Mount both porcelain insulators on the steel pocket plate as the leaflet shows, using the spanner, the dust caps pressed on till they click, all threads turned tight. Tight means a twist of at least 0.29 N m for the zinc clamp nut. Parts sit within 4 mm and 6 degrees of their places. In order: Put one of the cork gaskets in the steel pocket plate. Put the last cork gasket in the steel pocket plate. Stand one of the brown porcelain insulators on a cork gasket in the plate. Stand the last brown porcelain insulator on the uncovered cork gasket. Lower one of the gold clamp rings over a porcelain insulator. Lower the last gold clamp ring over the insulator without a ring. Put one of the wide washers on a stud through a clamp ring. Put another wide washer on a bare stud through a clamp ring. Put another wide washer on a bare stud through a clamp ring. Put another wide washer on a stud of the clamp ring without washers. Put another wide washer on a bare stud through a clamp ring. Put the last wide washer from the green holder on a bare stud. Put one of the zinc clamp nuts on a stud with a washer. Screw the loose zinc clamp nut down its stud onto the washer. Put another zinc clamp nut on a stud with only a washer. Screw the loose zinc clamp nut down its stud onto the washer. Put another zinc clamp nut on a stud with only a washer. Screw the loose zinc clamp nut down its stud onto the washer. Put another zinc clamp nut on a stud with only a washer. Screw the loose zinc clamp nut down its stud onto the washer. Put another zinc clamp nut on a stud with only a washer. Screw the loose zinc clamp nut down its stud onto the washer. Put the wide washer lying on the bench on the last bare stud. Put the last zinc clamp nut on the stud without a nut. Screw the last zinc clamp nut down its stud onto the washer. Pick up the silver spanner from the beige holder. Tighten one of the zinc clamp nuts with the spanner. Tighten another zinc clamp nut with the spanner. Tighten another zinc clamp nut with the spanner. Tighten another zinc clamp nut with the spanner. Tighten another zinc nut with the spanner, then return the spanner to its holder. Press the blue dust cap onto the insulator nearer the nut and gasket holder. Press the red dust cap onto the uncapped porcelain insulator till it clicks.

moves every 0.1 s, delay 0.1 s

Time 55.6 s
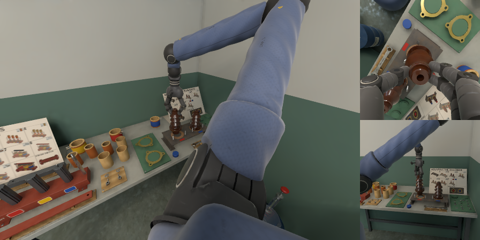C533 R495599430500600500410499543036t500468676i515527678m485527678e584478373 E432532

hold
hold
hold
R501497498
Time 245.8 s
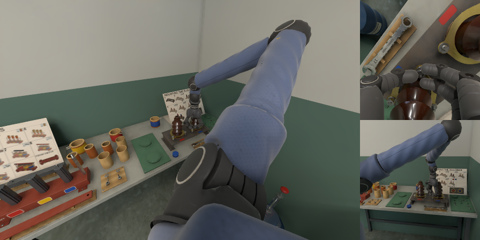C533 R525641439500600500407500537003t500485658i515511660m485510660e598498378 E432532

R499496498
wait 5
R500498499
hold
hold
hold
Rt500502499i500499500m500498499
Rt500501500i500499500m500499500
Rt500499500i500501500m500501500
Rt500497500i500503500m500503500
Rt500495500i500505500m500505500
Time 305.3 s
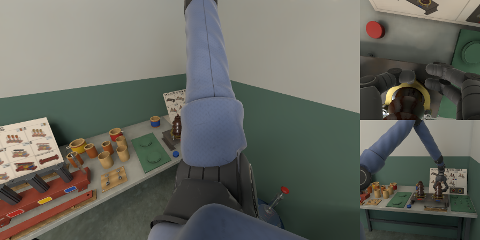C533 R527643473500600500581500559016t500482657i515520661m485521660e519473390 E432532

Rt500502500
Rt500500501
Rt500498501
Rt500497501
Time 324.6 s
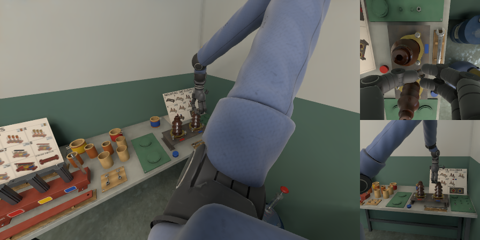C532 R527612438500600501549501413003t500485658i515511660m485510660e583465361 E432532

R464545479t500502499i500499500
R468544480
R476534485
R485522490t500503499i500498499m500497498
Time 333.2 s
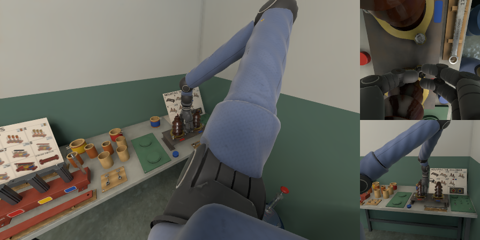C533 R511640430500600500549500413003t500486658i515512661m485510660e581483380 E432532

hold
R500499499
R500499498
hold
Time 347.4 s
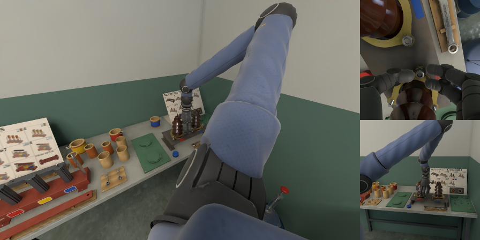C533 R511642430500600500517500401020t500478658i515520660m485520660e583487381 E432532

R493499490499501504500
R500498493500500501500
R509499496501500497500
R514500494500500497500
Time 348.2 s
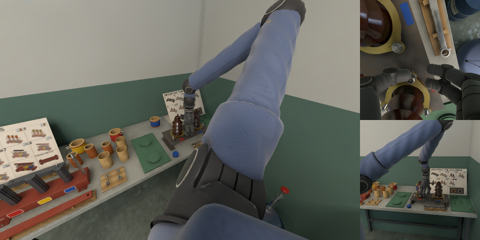C533 R515642424499600500515500401023t500475660i515520660m485520660e586484377 E432532

R511500500t500508497
R511500518t500501499
R507499530t500498501
R501499527t500497501
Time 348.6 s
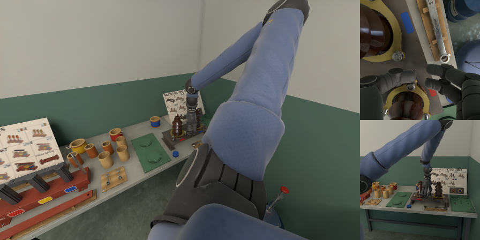C533 R519643431499600499516499401017t500481658i515520660m485520660e586485378 E432532

R496498515
R491498500
R488498490t500499500
R485498491
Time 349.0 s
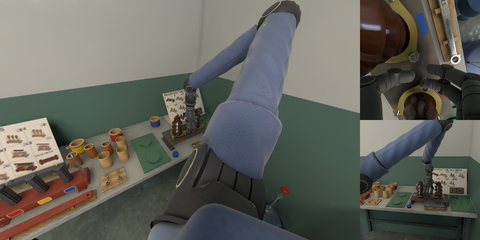C533 R516643433500600499516499401020t500479658i515520660m485521660e584486380 E432532

R482498495m500499500
R483499490500500502500
R485500484500500504500
R496499486500500501500
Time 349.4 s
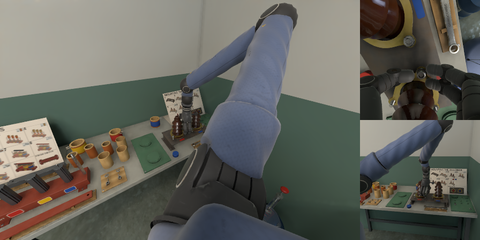C533 R509643428497600500516500401021t500477659i515520660m485521660e585487381 E432532

R508498494500500497500
R514499494t500502500
R516500491500500499500
R513501486t500506499
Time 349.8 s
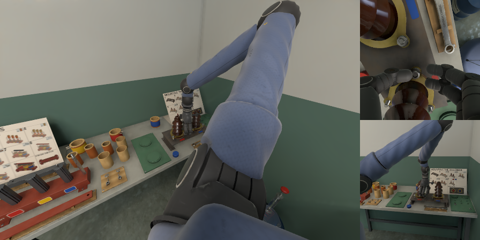C533 R514642427500600500516500401026t500472661i515520660m485521660e585485379 E432532

R508500483t500509498
R508500489t500510497
R511500500t500508497
R511499518t500501499
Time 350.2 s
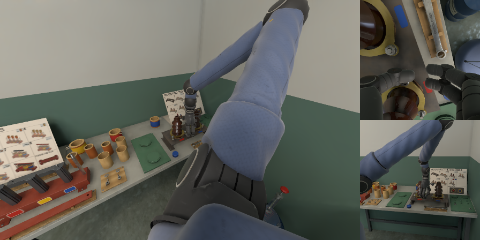C533 R518643425499600500516500401017t500481658i515520660m485521660e587484376 E432532

R507499530t500498501
R501499527t500497501
R496499515t500497501
R491498500
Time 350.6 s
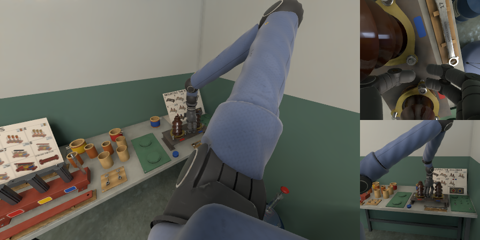C533 R518643435500600499517499401020t500478659i515520660m485521660e585486379 E432532

R488497490t500499500
R485498491
R482499495
R483499490500501502500
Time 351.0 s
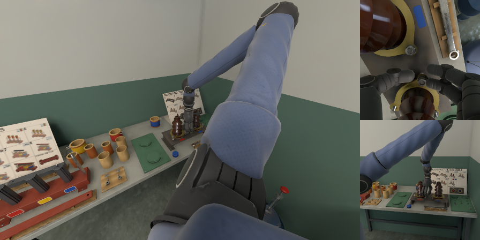C533 R512643432500600500517500401021t500478659i515520660m485522661e583487382 E432532

R485499484500500504500
R497499487500500501500
R508498494500500497500
R513499494
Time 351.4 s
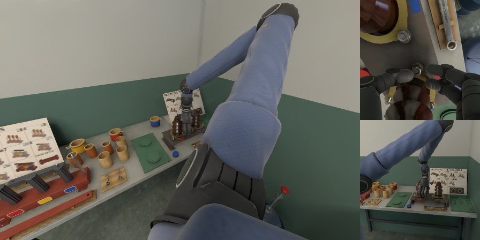C533 R511642428499600500517500401023t500475659i515520660m485521660e584487381 E432532

R516500491t500504499
R513501486
R508500483t500509497
R509500488500500500500t500510497
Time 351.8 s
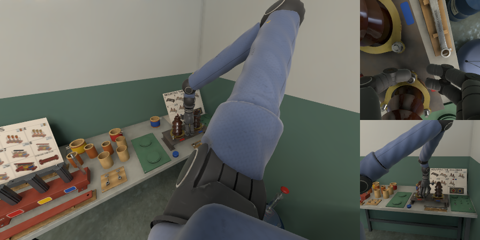C533 R515642424499600500516500401021t500477659i515520660m485521660e586484377 E432532

R511500500t500509497
R511499518t500502500
R507499530t500498501
R501499527t500497501
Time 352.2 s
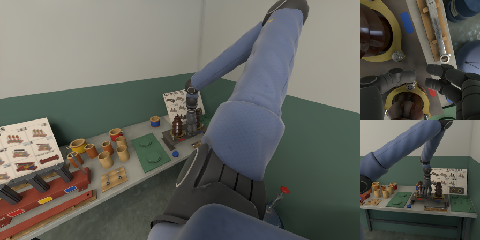C533 R519643433500600499516499401018t500480658i515520660m485521660e586485378 E432532

R496499515t500497501
R491498501
R488498491t500499500
R485498491
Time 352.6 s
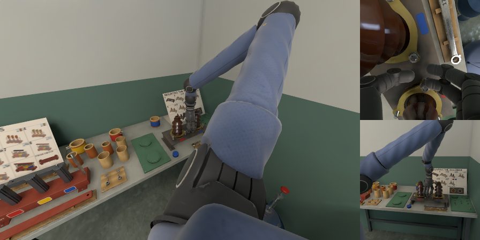C533 R516643433500600499516499401020t500478659i515520660m485521660e584486380 E432532

R483498495
R487499494
R491499492m500497499
R496499493
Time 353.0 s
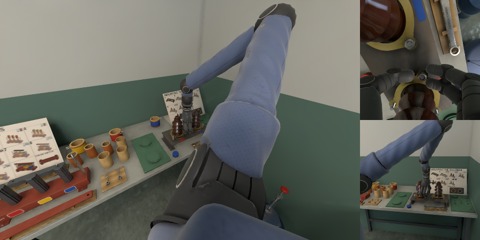C533 R511643431500600500516500401020t500478659i515520660m485521660e583487382 E432532

hold
hold
hold
R496498494500500503500
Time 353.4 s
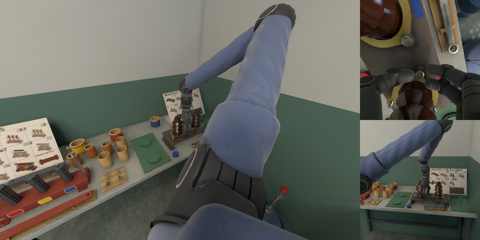C533 R510643430499600500516500401020t500478658i515520660m485520660e583487382 E432532

R493498490500500504500
R501498492500500501500
R509499496500500497500
R514500495t500503499
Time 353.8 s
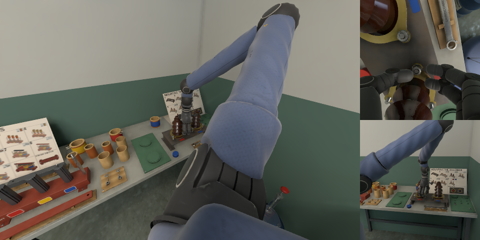C533 R511642428499600500516500401023t500475659i515520660m485520660e584487380 E432532

R516501491
R512501485t500505499
R508500482t500509498
R508499489t500510497
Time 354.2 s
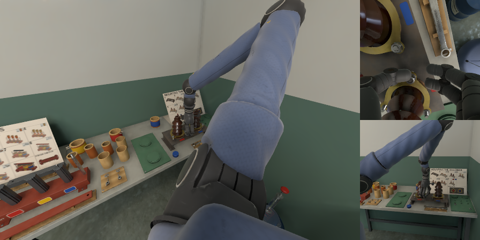C533 R515643424499600500516500401023t500475660i515520660m485520660e586484377 E432532

R511499500t500508497
R512499519500499499500t500501499
R507499531t500497501
R501500527
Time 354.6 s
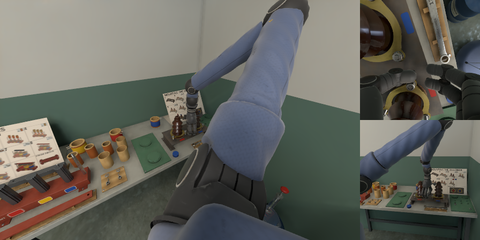C533 R519643432500600500517500401017t500480658i515520660m485520660e586485378 E432532

R496499514
R491497500
R488497490
R485498491m500501500
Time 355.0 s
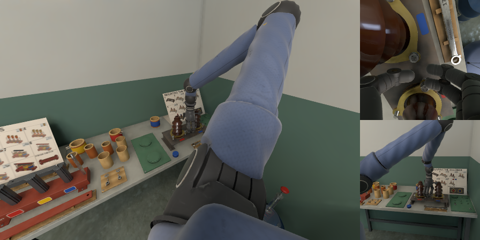C533 R515643433500600500517500401020t500478659i515520660m485522661e584486380 E432532

R481499494
R483499490500501502500m500498499
R485499484499500504500
R497499486500500501500
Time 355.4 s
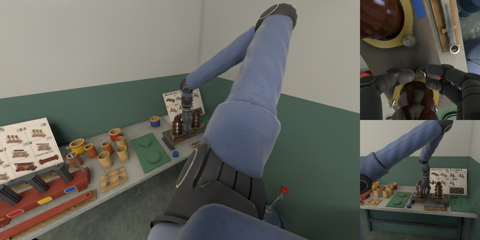C533 R509643428497600500517500401021t500477659i515520660m485521660e585487381 E432532

R508499494501500498500
R514499494500500497500
R516500491t500503499
R512501486t500505498
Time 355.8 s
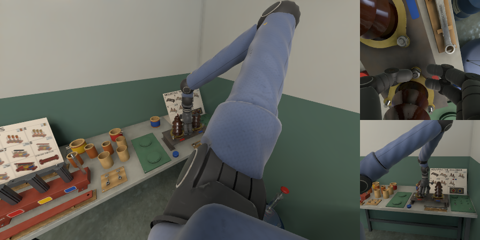C533 R513642427500600500517500401026t500472661i515520660m485521660e585485379 E432532

R508500483t500509497
R510499488t500511496
R512499499t500510497
R511499518t500502499
